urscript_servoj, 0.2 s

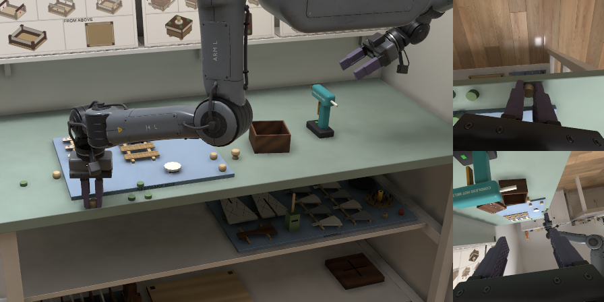R joints 36 72 -68 93 -44 43 18, 381 -289 1010, 0 87 -49, -100 0 0, 70. L joints -13 -6 46 94 -32 -79 -30, 243 459 794, 0 0 -100, 26 97 0, 19. Torso joints 665. Base. Camera -1166 676 1630, 83 -33 -44, -35 -94 4
servoj([0.6277, 1.2590, -1.1820, 1.6203, -0.7704, 0.7495, 0.3076]) # right
rq_move(65) # right
servoj([-0.2301, -0.0969, 0.8041, 1.6420, -0.5506, -1.3849, -0.5217]) # left
rq_move(204) # left
set_torso([0.665])
set_base([0.000, 0.000, 0.0000])

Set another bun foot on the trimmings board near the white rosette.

servoj([-0.2287, -0.1036, 0.8066, 1.6641, -0.5570, -1.4023, -0.5217]) # left
rq_move(255) # left
